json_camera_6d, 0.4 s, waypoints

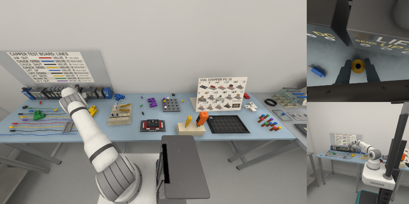R -669 -18 1004, -12 31 94, 96 -20 19, 29. Base. Head -90 46. Camera 737, 0 -70 -72
{"arm": {"position": [-0.669, -0.018, 1.004], "rotation": [-0.248, -0.930, 0.271, 0.961, -0.200, 0.192], "gripper": 0.029}, "base": [0.000, 0.000, 0.000], "head": [-1.571, 0.800]}

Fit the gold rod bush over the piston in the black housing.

{"arm": {"position": [-0.627, -0.072, 0.923], "rotation": [-0.345, -0.906, 0.244, 0.922, -0.278, 0.269], "gripper": 0.000}, "base": [0.000, 0.000, 0.000], "head": [-1.569, 0.800]}
